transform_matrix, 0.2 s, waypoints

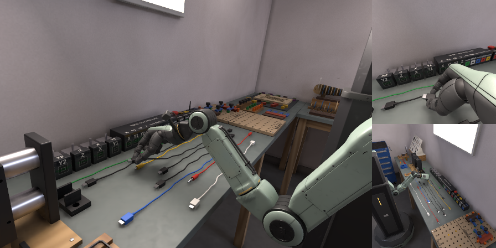R 155 -631 56, 55 -33 -77, -51 -86 0, 4, tips 21 39 148, 22 72 150, 8 54 76, -14 52 67. Base. Camera 631 -128 425, -78 -53 -33, -58 81 9
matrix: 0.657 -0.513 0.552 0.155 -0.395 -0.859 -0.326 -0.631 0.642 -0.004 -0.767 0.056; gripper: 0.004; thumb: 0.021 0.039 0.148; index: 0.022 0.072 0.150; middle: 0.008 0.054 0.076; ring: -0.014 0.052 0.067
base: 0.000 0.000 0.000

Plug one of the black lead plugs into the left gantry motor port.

matrix: 0.556 -0.686 0.469 0.152 -0.528 -0.727 -0.438 -0.643 0.642 -0.004 -0.767 0.055; gripper: 0.000; thumb: 0.023 0.060 0.141; index: 0.025 0.051 0.142; middle: 0.008 0.053 0.075
